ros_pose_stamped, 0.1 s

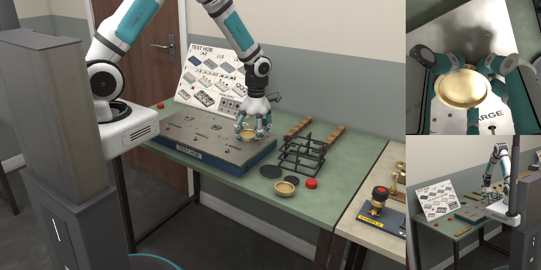R 498 -231 77, 0 0 -100, -98 -20 0, 61, tips 0 -31 146, 20 -7 146, 17 23 145, -34 45 146, -55 -18 146. Base. Camera -418 -760 632, 68 57 -47, 63 -77 -3
pose: {position: {x: 0.4977, y: -0.2306, z: 0.0766}, orientation: {x: 0.775, y: -0.631, z: -0.001, w: 0.001}}
gripper: {position: 0.0614}
thumb: {thumb_x: 0.0000, thumb_y: -0.0307, thumb_z: 0.1456}
index: {index_x: 0.0198, index_y: -0.0069, index_z: 0.1456}
middle: {middle_x: 0.0170, middle_y: 0.0235, middle_z: 0.1448}
ring: {ring_x: -0.0338, ring_y: 0.0452, ring_z: 0.1463}
little: {little_x: -0.0546, little_y: -0.0180, little_z: 0.1462}
base: {forward: 0.0000, left: 0.0000, turn_left: 0.000}

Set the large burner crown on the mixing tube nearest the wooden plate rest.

pose: {position: {x: 0.4979, y: -0.2299, z: 0.0758}, orientation: {x: 0.775, y: -0.631, z: -0.001, w: 0.001}}
gripper: {position: 0.0482}
thumb: {thumb_x: 0.0000, thumb_y: -0.0307, thumb_z: 0.1446}
index: {index_x: 0.0188, index_y: -0.0069, index_z: 0.1456}
middle: {middle_x: 0.0170, middle_y: 0.0225, middle_z: 0.1448}
ring: {ring_x: -0.0338, ring_y: 0.0452, ring_z: 0.1473}
little: {little_x: -0.0546, little_y: -0.0180, little_z: 0.1471}
base: {forward: -0.0001, left: -0.0002, turn_left: 0.000}
